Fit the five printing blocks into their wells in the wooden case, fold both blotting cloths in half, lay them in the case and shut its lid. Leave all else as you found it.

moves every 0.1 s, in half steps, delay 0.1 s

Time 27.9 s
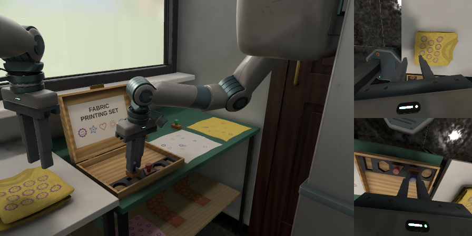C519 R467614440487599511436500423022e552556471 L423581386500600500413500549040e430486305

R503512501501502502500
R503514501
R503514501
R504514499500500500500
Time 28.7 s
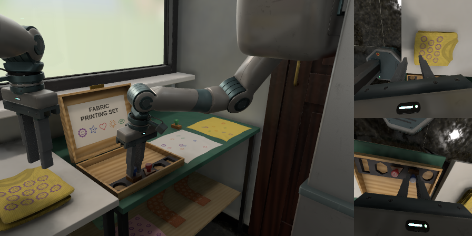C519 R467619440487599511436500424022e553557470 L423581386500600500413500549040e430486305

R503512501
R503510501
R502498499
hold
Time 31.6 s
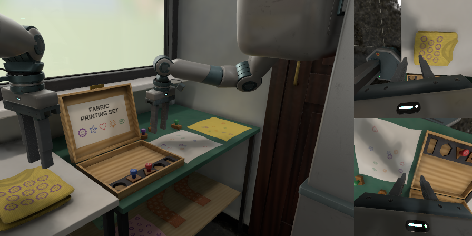C519 R485605506494600505442500419049e575545513 L423581386500600500413500549040e430486305

R543498644497496497500
R543500644497496497503
R541498645499496496500
R542500642499494496500
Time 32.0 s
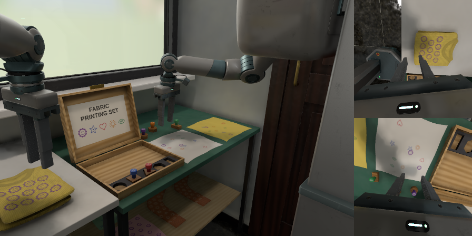C519 R491605529496600503444500417056e580538522 L423581386500600500413500549040e430486305

R540498643499496496500
R542500642499496496505
R540504639499496496500
R540514632499496496500
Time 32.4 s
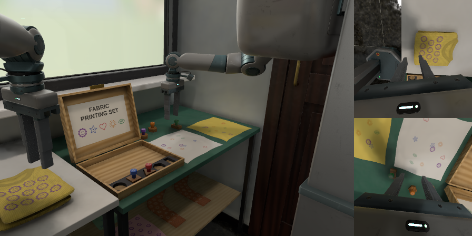C519 R497605551498600501446500416061e581532528 L423581386500600500413500549040e430486305

R533524609499496496500
R524536574
R513532540499498498500
R506522517
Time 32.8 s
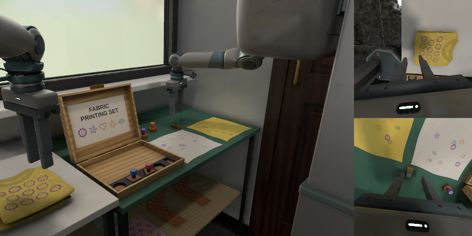C519 R502609568500600499448500415061e577528530 L423581386500600500413500549040e430486305

hold
hold
hold
R504500499501500502493
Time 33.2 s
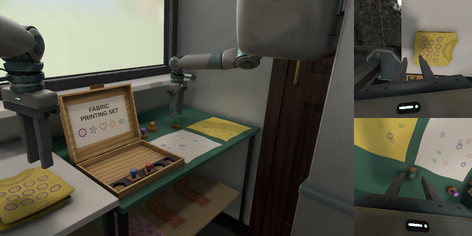C519 R502611569500600500448500415061e576528529 L423581386500600500413500549040e430486305

R504512499
R504524499501500502485
R504538499
R502546499502500499494
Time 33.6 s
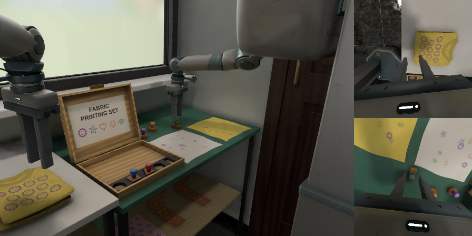C519 R502614569500600500448500415042e576529529 L423581386500600500413500549040e430486305

R504544500
R502538499
R502524499
R504512499501500502500
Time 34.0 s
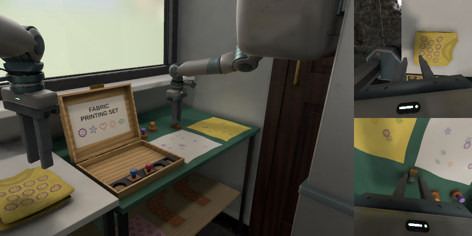C519 R502621569500600500448501415036e573531526 L423581386500600500413500549040e430486305

hold
hold
hold
hold
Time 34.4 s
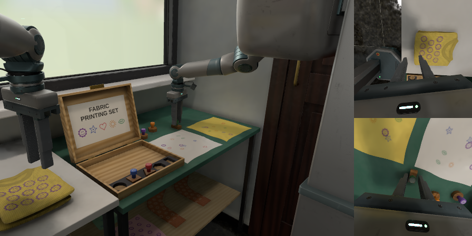C519 R503622569500600501448500415036e574531526 L423581386500600500413500549040e430486305

R502498499500500500478
hold
R502498499
hold
R503486501
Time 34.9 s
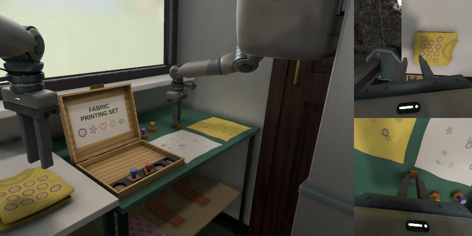C519 R503622569500600501448500415022e573531526 L423581386500600500413500549040e430486305

R503466501
R500436496498500501500
R501404487e529474530
R499394460
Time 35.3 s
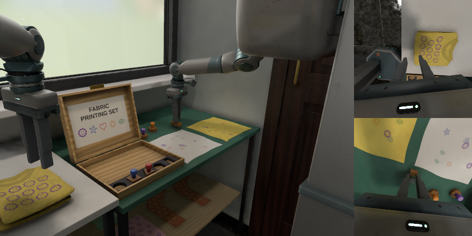C519 R502614569500600501448500415022e577530529 L423581386500600500413500549040e430486305

R498406423497502499500
R498436387
R497466364499504498500
R495486354
